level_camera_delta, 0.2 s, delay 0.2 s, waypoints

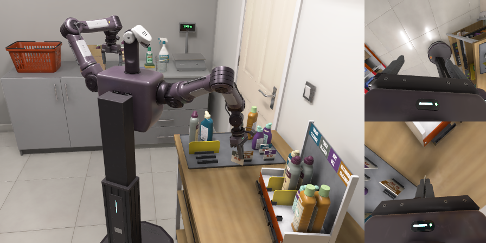R 336 852 1293, 21 97 -15, -60 0 -80, 3. L -428 546 1862, 0 100 0, 93 0 -37, 110. Base. Camera 959, 2 45 89, 100 -3 0

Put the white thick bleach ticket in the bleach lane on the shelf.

R526499378499550500497 L501500500500500500500 B501500500
